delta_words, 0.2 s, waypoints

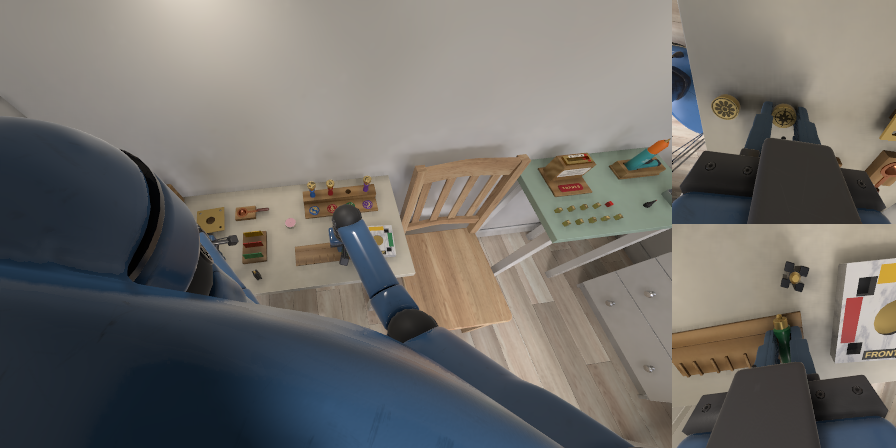R 26 842 361, -1 100 7, 99 0 14, 18. L -381 845 299, 0 100 0, -13 0 99, 29. Base. Camera 1644, 0 88 47, 100 0 0

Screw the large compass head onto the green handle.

R left 1 up 14 tipaway 0 close 18 L up 14 away 1 tipaway 0 close 4 B500500500
